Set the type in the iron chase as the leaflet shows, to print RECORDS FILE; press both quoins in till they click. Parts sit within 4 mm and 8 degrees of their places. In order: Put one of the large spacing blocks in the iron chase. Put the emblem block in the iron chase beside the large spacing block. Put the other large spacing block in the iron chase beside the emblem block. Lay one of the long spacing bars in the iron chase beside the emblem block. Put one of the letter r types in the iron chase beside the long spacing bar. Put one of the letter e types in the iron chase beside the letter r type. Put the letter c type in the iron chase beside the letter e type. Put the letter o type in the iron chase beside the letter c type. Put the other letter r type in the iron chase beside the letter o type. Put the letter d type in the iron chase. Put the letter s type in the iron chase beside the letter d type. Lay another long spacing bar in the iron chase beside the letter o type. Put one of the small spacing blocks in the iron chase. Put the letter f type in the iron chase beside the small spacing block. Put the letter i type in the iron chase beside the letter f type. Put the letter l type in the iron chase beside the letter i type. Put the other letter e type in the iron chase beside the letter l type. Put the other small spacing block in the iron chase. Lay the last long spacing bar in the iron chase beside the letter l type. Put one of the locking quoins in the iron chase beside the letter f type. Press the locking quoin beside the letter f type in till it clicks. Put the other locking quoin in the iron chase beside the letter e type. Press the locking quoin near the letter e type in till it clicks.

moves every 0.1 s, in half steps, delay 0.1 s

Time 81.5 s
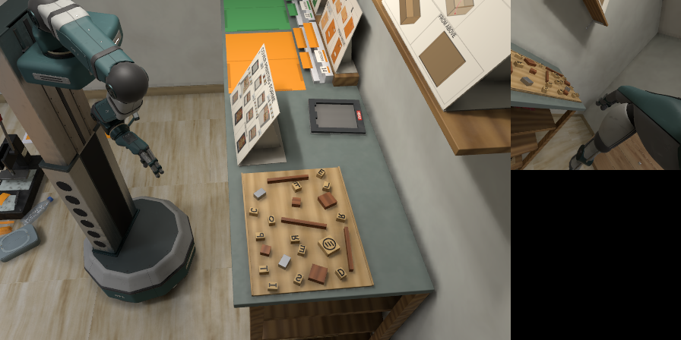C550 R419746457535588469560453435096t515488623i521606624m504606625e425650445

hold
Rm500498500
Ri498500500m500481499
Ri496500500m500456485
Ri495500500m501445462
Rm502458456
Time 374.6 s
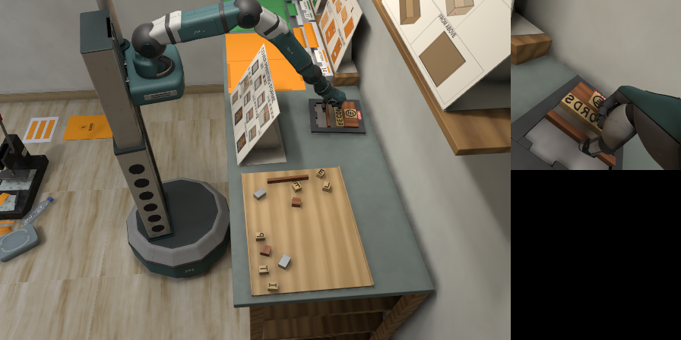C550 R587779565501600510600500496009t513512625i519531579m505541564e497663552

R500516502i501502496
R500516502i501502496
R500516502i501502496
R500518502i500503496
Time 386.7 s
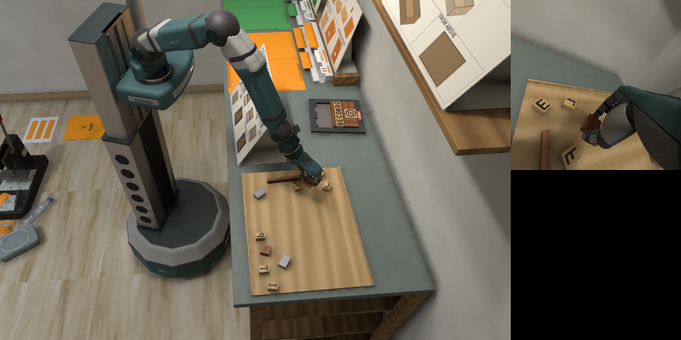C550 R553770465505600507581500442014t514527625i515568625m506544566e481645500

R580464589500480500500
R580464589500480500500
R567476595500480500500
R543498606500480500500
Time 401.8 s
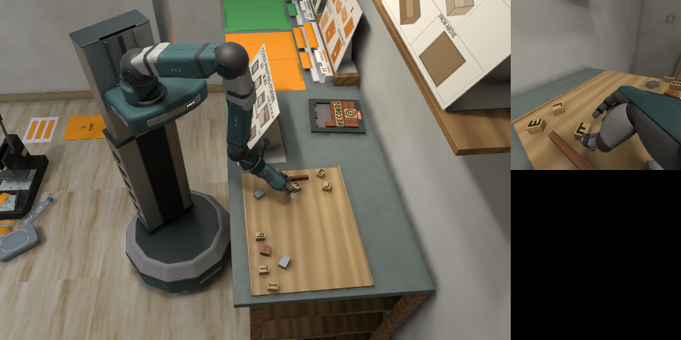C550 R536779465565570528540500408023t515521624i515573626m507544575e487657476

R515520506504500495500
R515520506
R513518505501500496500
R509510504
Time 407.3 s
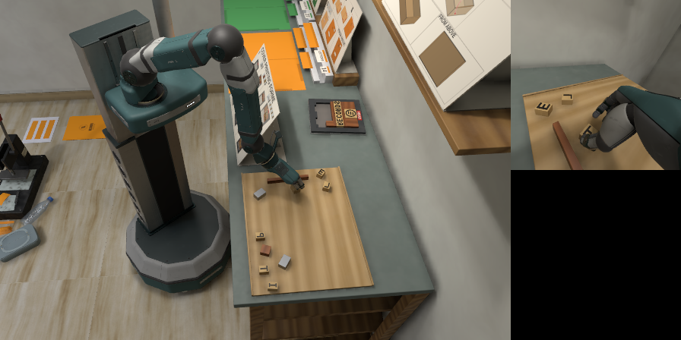C550 R540776466532591525565499424023t515520624i515573626m506544574e482644480

R507498509459436531500
R504498510458434524500
R502498512455432516500
R501498513452432511500
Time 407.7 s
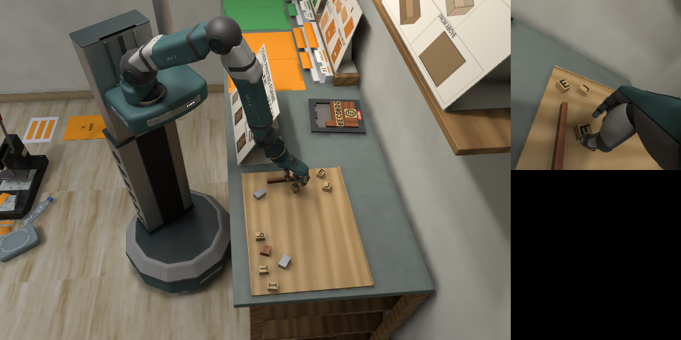C550 R540776467501600503593500462023t515520624i515573626m506544574e482641483

R499502513450434506500
R497502512451438500500
R493504512447440494500
R491508511446446489500
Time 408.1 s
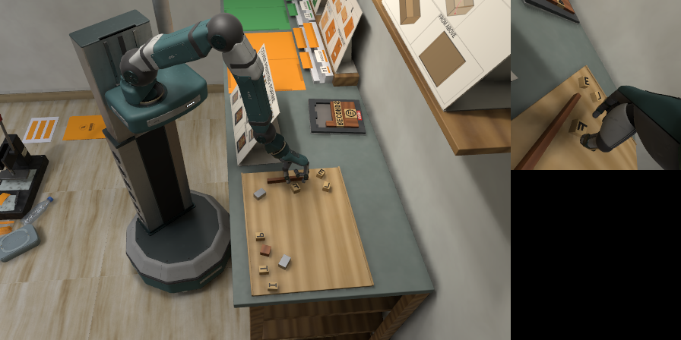C550 R540776468504594467599499511023t515520624i515573626m506544574e483641486

R495522507461464489500
R500536500480482492500
R503538493491494496500
R502532490496498499500
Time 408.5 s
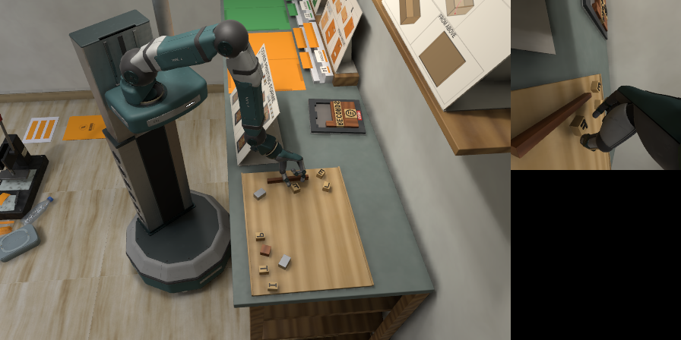C550 R540780468523580445592500538023t515520624i515573626m506544574e487648487

R502518494
hold
hold
hold
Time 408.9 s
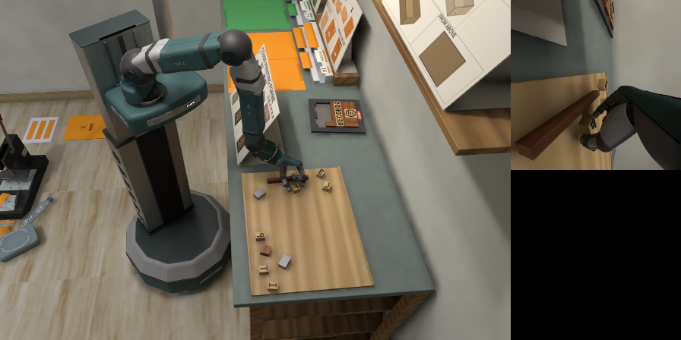C550 R540784467524579444592500539023t515520624i515573626m506544574e489653486

Rt500505500i500493499
hold
Rt500505500i500493500
Rt500504500i500495500
Rt500504500i500495500
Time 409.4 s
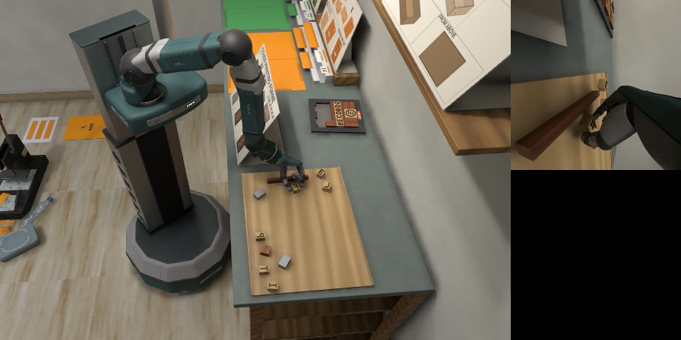C550 R540784467524579444592500539016t515525624i515567625m506544574e489653486

Rt500504500i500494500
Rt500502499i500497499
Rt501505498i501495498m500500498
Rm500500497
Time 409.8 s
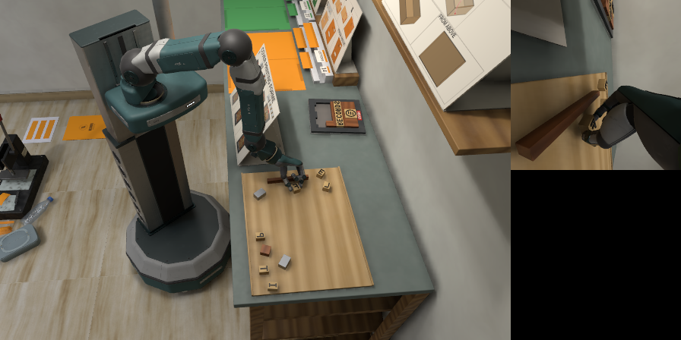C550 R540784467524579444592500539013t515526625i515564626m506544574e489653486

Rt501507499i501494499
Rt500507499m500500497
Rm500500497
hold
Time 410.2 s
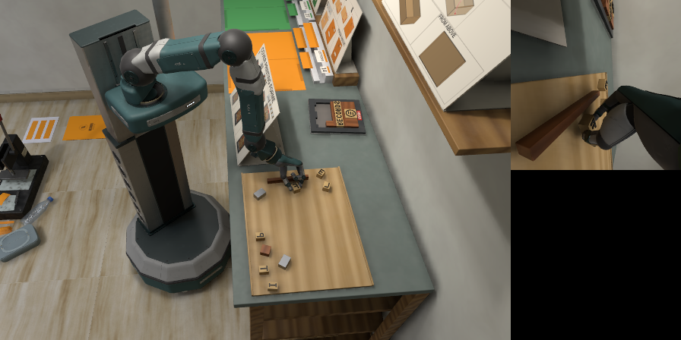C550 R540784467524579444592500539012t515527624i515564626m506544571e489653486

Rt500506499m500500497
R498502499
R501502498510508502500
R503500497527522509500
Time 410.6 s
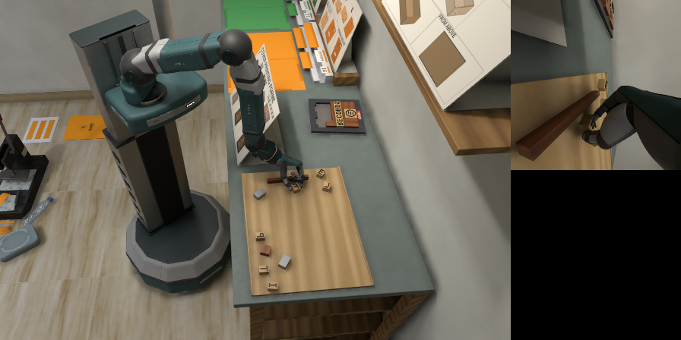C550 R540784467524579444592500539012t515527624i515564626m506544567e489653486

R505498493539534511500
R505498493541540510500
R505498493540542508500
R503496493540544503500
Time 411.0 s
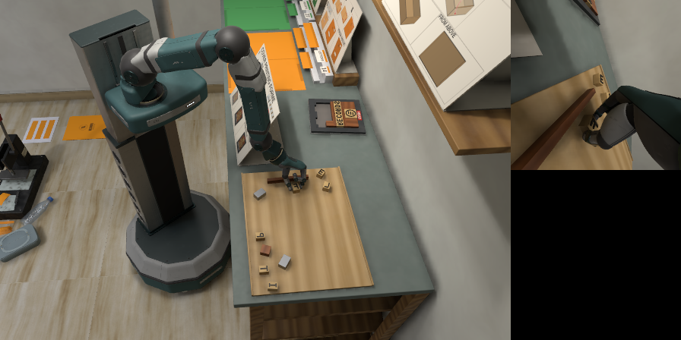C550 R540784467508592461598499518012t514527624i515564626m506544567e487650485

R501498492537546500500
R500500494536548497500
R500500494535548495500
R499500493532548491500
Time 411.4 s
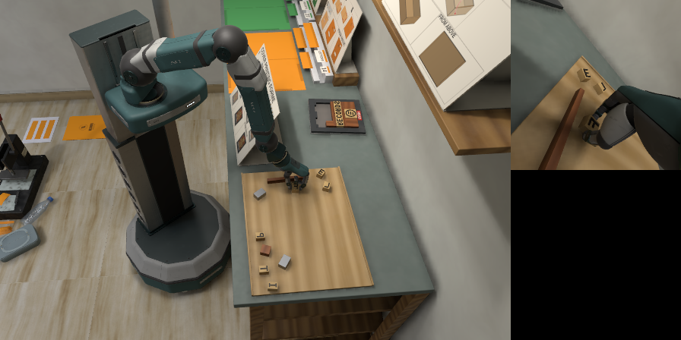C550 R541784466498599488599500483012t514527624i515564626m506544567e486648483

R497500492531548487500
R494502493530548484500
R493502495529546481500
R493502495528546479500t502506499m500500499
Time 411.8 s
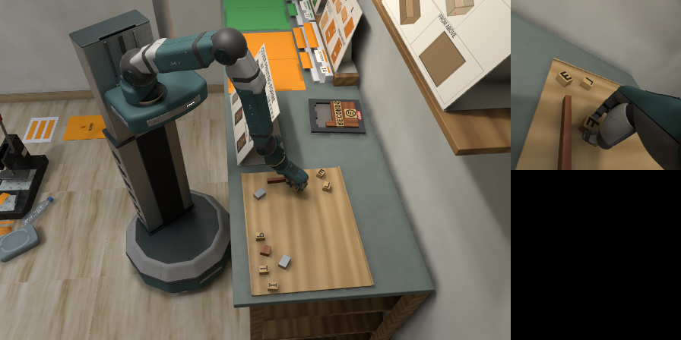C550 R540784466507599511586500449012t515527624i515564626m506544567e485649481

R493502495529546475500
R493504495527544470500
R492506499526540467500
R492506499526538463500
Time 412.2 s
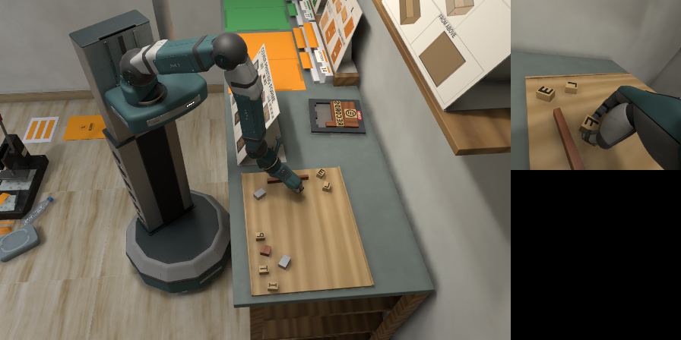C550 R540784466531591526564500423012t516527624i515564626m506544566e486652479

R492506499525534460500
R492508499522530455500
R492506499517522464500
R496504500509510482500
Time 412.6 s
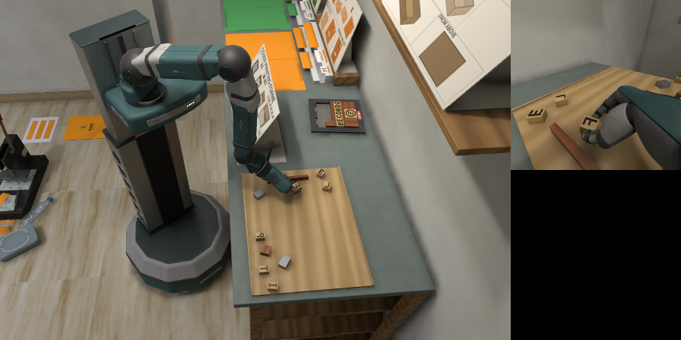C550 R540785466563572529542500409012t516527624i515564626m506544566e488661477

hold
hold
hold
Rt500503499i500497499
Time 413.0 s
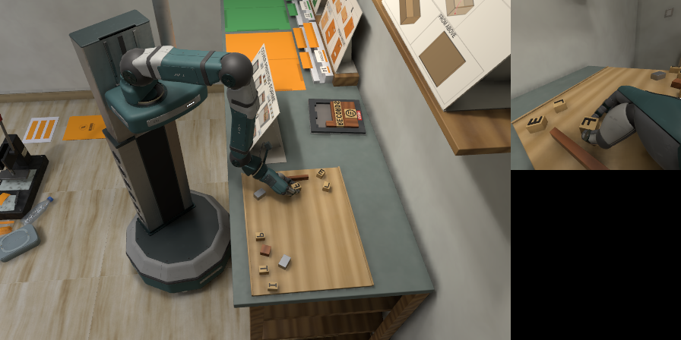C550 R539785466569566529538500408012t516527624i515564626m506544566e489665477

Rt500501500i500500501
Rt500498500i500502500
Rt500496500i500504500
Rt500493500i500508499m500500502
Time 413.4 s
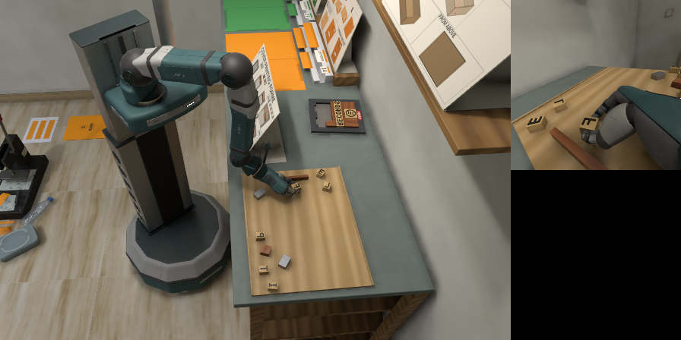C550 R539785466569566529538500408013t516526625i515565626m506544566e489665477

Rt500496500i500506499m500501503
Rt500499500m500501504
Rm500500505
Rm500499505
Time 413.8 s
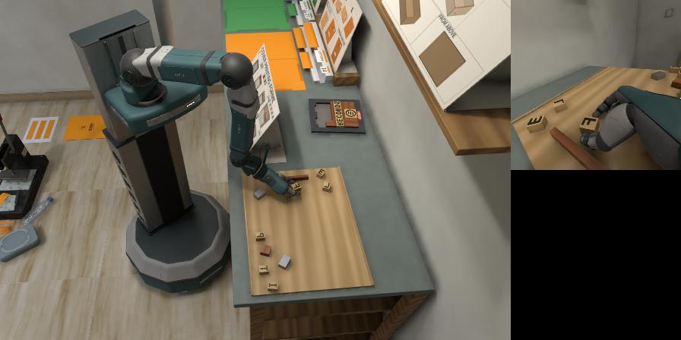C550 R539785466569566529538500408022t516521625i515572625m506545569e489665477

Ri500499500
Rt499501500
Rm500500501
hold
R500490500
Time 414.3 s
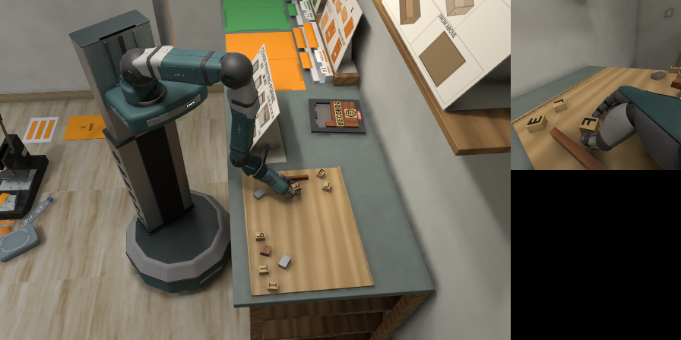C550 R539785466569566529538500408020t515522625i515571625m506543574e489665477

R500476500
R498464499
R498460499
R500470500
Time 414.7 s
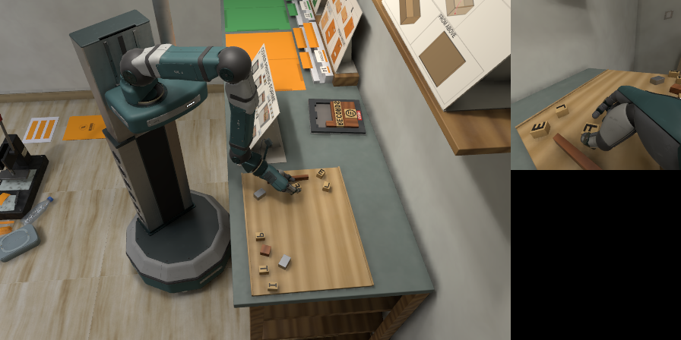C550 R539780466569566529538500408020t515523625i515571625m506543574e488660477

R502484501
hold
R500500500
hold
R502498501493492512500t500496500i500504500
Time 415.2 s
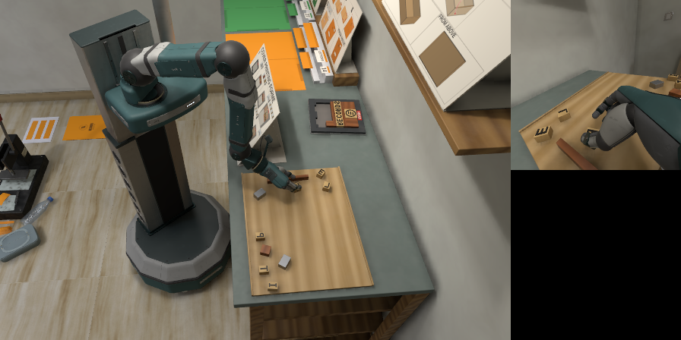C550 R539777466569566529538500408020t515523625i515571625m506543574e487656477

R507494503480474539500
R511492504469460555500
R511490504463450554500
R510492506462444547500t500499500
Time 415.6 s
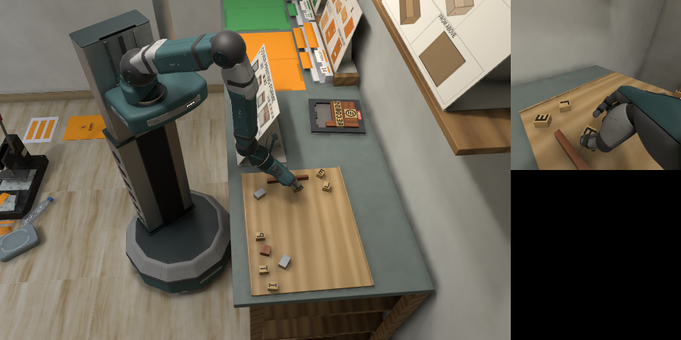C550 R540777466547584529553499415025t515519625i515575625m506544574e484648479

R510494508460438540500
R507496509459436533500
R507496509457434526500
R504498510456432519500
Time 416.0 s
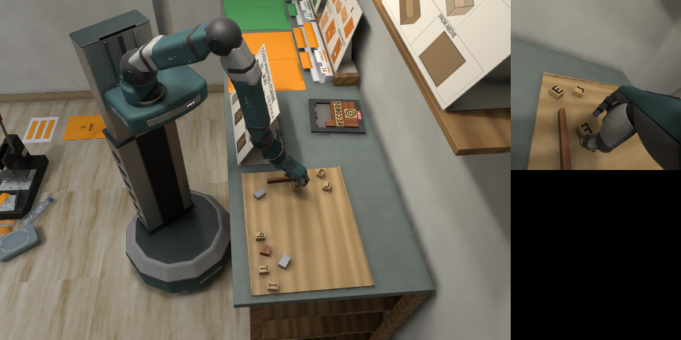C550 R540776467509599513585499447026t515518625i515575625m506544574e482642483

R501500513454432514500
R498502514452434507500
R497502514450436501500
R497502514446438495500
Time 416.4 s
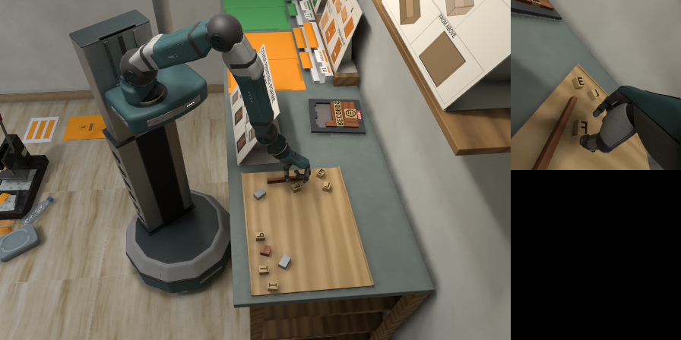C550 R540776468500598479600499495026t515518625i515575625m506544574e482641486

R493504512444442490500
R494514509453456488500
R499532502471476491500
R501542496487490495500
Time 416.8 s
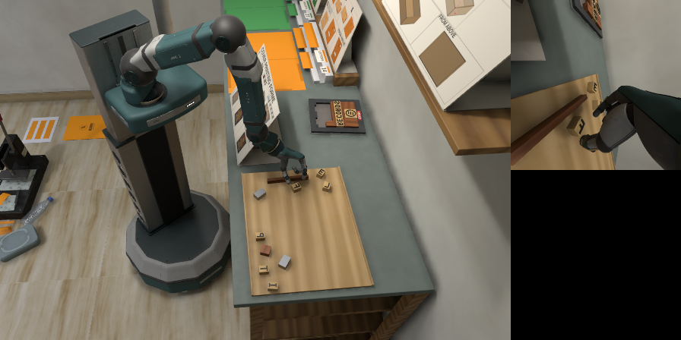C550 R540777469521583448593500536026t515518625i515575625m506544574e485645488

R503538493494498498500
R503524493
R500510496
hold
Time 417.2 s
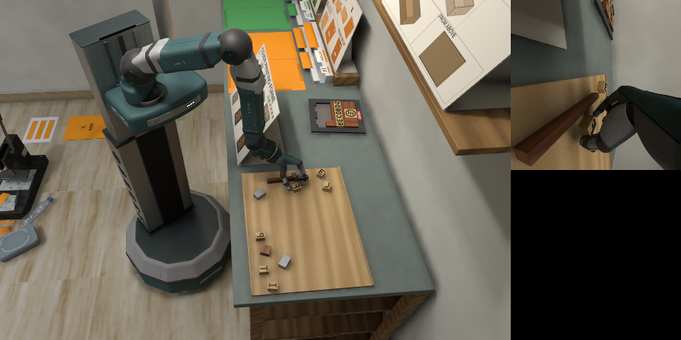C550 R541784468525579444592500540026t515518625i515575625m506544574e489653487

hold
Rt500506500i499496500
hold
Ri500496500
Rt500505500i500496500
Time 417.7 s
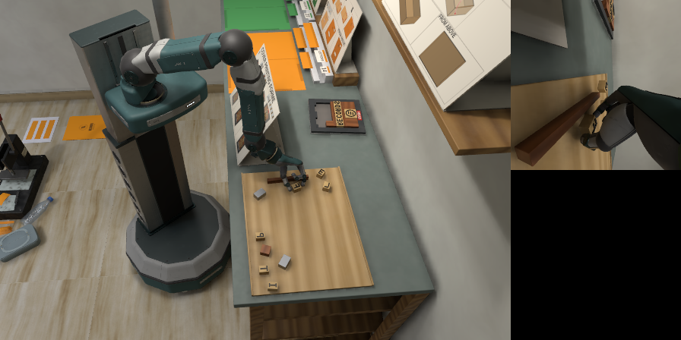C550 R541784468525579444592500540021t515522625i515573625m506544574e489653487

Rt500504500i500496500
Rt500504500i500496500
Rt500502500i500498500
Rt500504499i500497499m500500499
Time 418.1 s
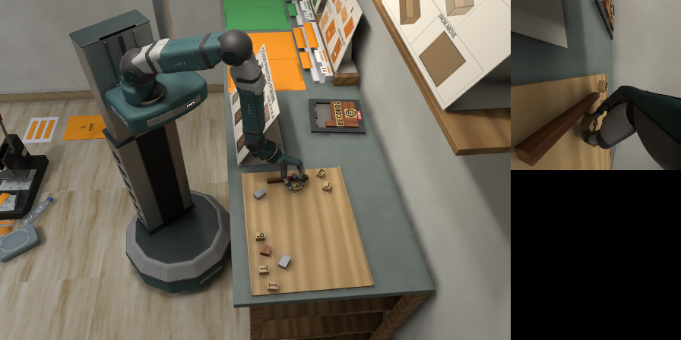C550 R541784468525579444592500540015t515526625i515569625m506544574e489653487

Rt500505499i501495499m500500497
Rt500506499i501494499
Rm500500497
Rm500500497
Rm500500497
hold
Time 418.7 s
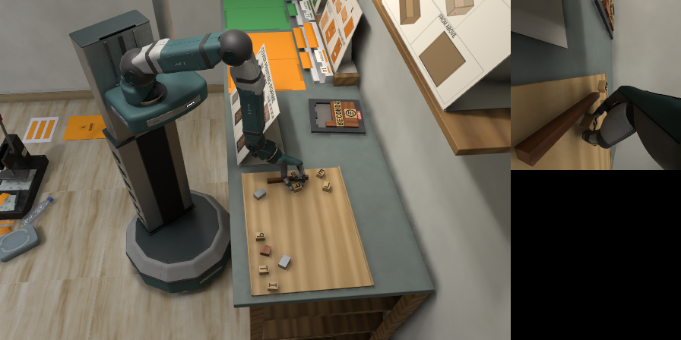C550 R541784468525579444592500540014t515527625i515568625m507544569e489653487

R500502500m500500497
R500502500502502501500
R501500498515512506500
R504500495530524510500
R504498495537532510500
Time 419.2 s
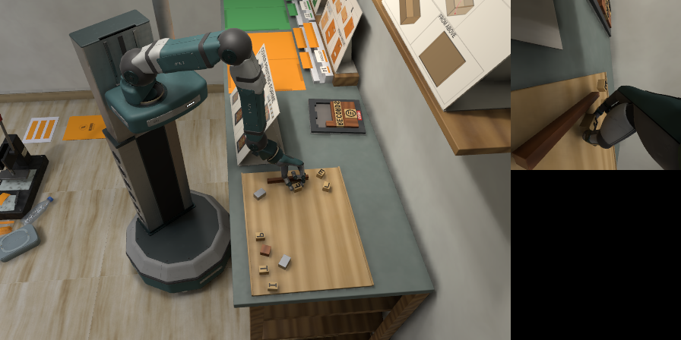C550 R541784468519583448594499534014t514527625i515568625m507544566e489652487

R504498495537536509500
R504498495536538506500
R503498493533538505500t502505499
R503498493532538502500
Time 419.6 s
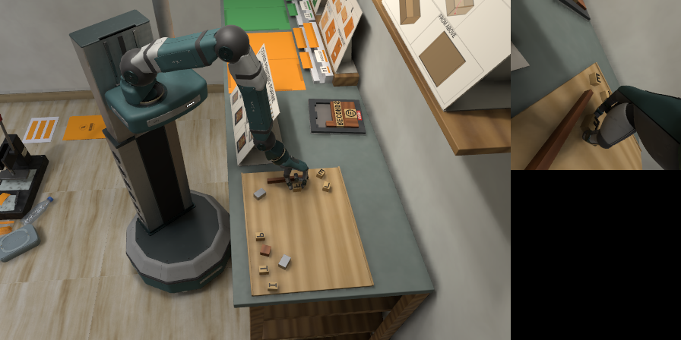C550 R541785468503595470600499507013t514527625i515568625m507544566e487649485

R500498494531540497500
R500500494530542495500
R499500493530542495500
R498500495529542492500
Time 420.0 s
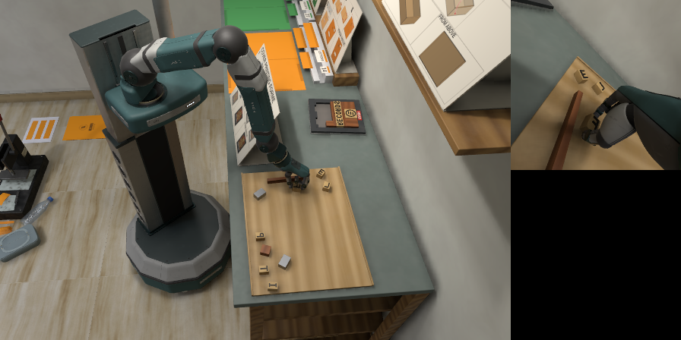C550 R541785467499600493597499477014t516527625i515568625m507544566e486649483

R498500495526542489500
R496502494527540487500
R496502494525538486500
R497500497515524491500
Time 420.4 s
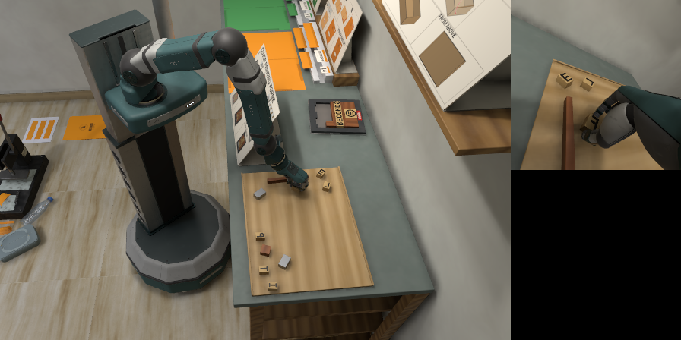C550 R541785467508599512585500448014t516527625i515568625m507544566e485649481

R499496497
R500482500
R500468500497498501500
R499458502489484506500
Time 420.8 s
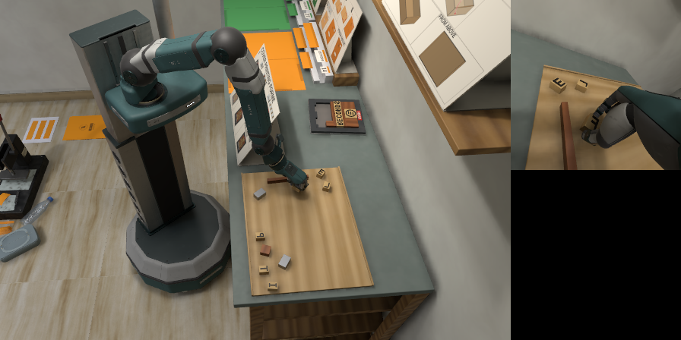C550 R541782467512598516582500442014t516527625i515568625m507544566e485648481

R500456496480472511500
R485470457485488509500
R468488414494510504500
R460498391499522502500
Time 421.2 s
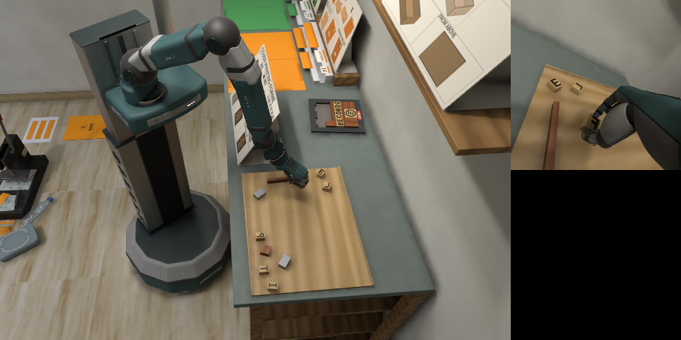C550 R538775460505600507587499451014t516527625i515568625m507544566e481641481

R459498387500526500500
R457498388500526500500
R457500388500524500500
R456500385500524500500
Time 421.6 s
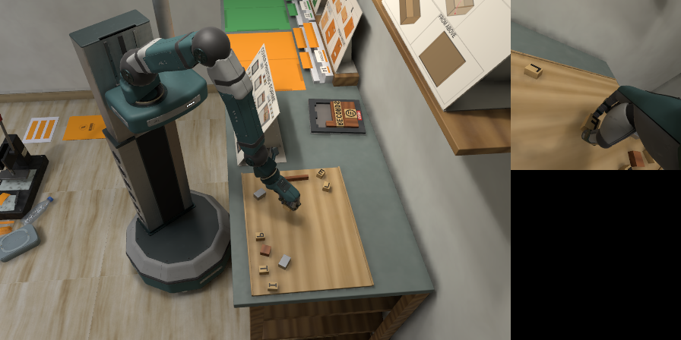C550 R530775437506600507576500435014t516527625i515568625m507544566e475641469

R455500387500522500500
R455498387500522500500
R456498385498522499500
R456498385498520499500
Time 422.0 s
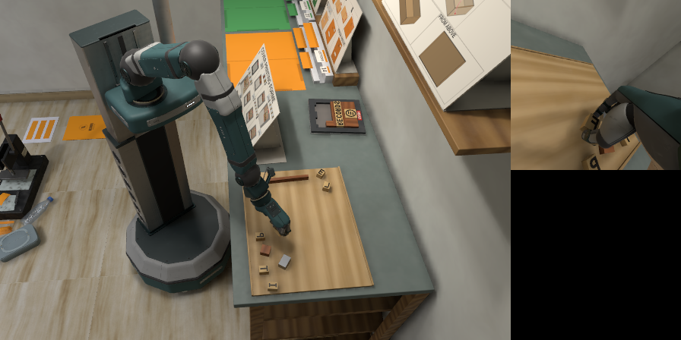C550 R521774413507600506564500423014t516527625i515568625m507544566e468643458

R453498386499520502500
R453498386500520500500
R454498389498518499500
R455498387498518499500
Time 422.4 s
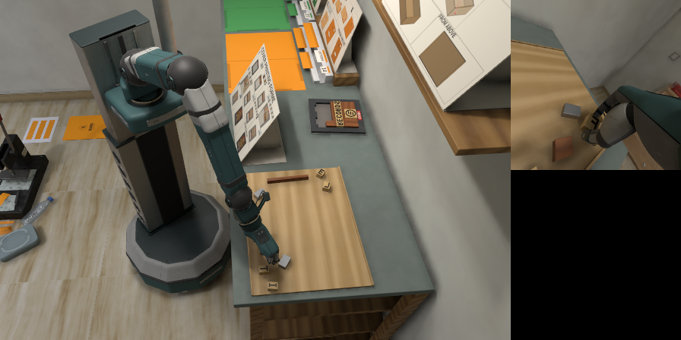C550 R512774389508600505552500415014t516527625i515568625m507544566e461648448

R455498387500518500500
R456498390500516500500
R458498397498514499500t499505498
R472498435498508499500
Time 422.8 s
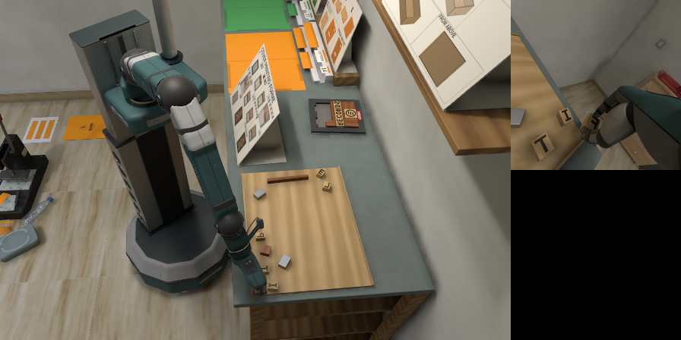C550 R504774365508600504541500409014t516527625i515568625m507544566e455655440

R488498476
hold
hold
hold
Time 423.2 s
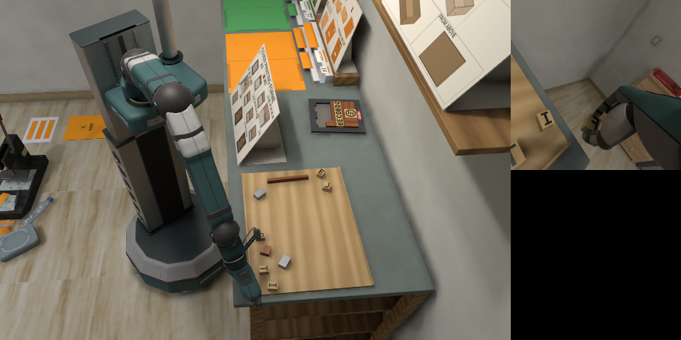C550 R501774360508600503538500408014t515527624i515568625m507544566e452659437

hold
R500500500500500500500
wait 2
R509452484
R518412471
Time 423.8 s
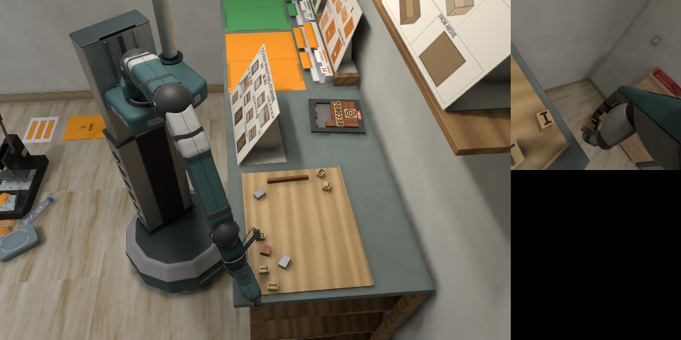C550 R501774360508600503538500408014t515527624i515568625m507544566e452659437

R513430477
R505476493t501505499
hold
hold
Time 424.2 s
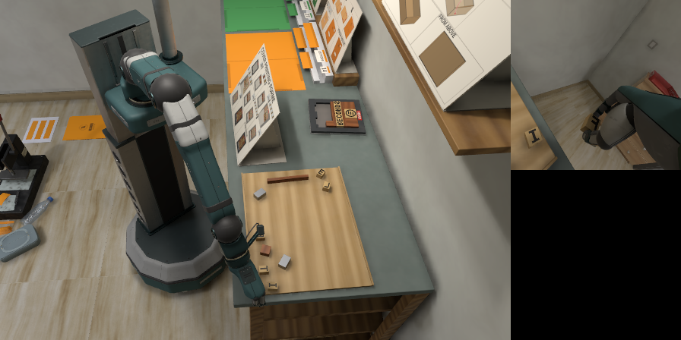C550 R503761356508600503538500408014t515527624i515568625m507544566e451654439

hold
B494500503
B484500509
B472500517
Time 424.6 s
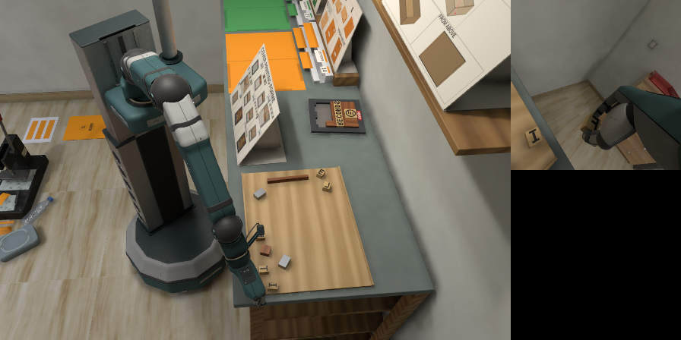C550 R503762356508600503539500408014t515527624i515568625m507544566e451654439

B461499525
B451498531
R501498503 B444498534
B439498535
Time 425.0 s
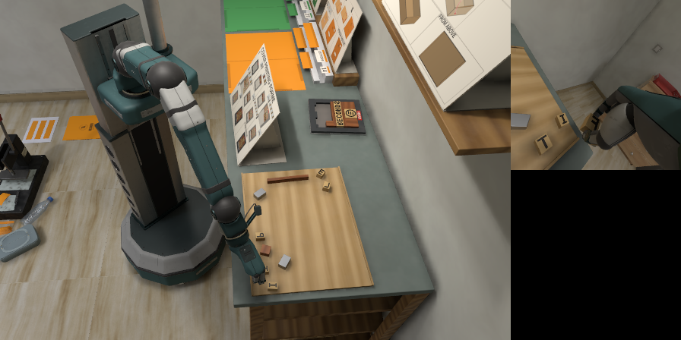C550 R504762375508600504545500410014t515527624i515568625m507544566e446654455

B436498537
B434497538
B435497537
B438498534
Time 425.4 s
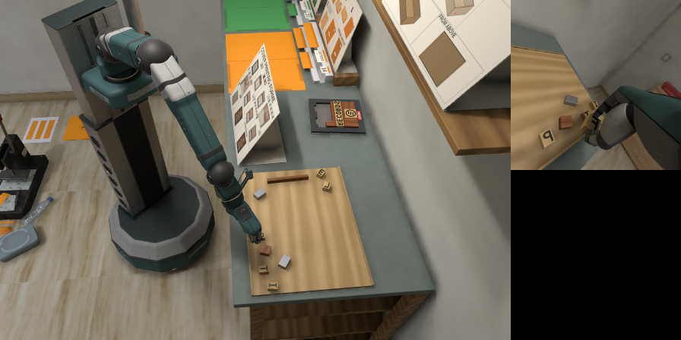C550 R500762407508600505554500416014t515527624i515568625m507544566e434654480

B444498529
B451499527
B461499522
R501502498 B471499517
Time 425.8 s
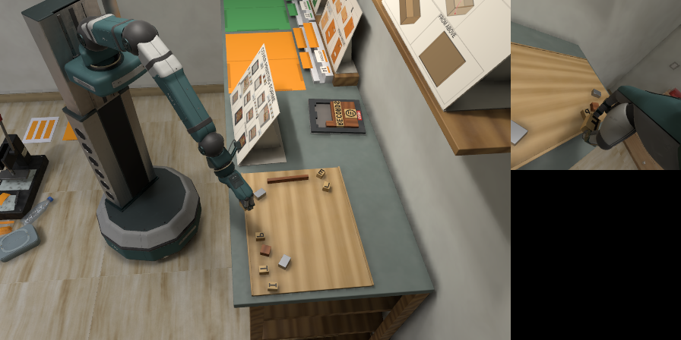C550 R494761435507600505562499422014t515527624i515568625m507544566e421654501

R501502496 B483499510
R501502496 B495500504
B508500507
B522500518
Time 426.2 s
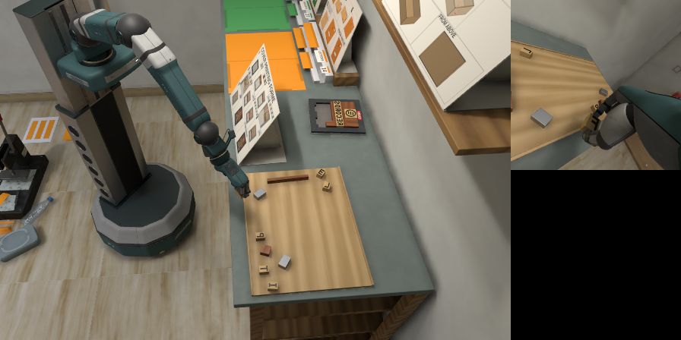C550 R491761445507600505565499424014t515527624i515568625m507544566e416654508

R504502501 B535501531
B546501543
R504502501 B554502550
B560503556
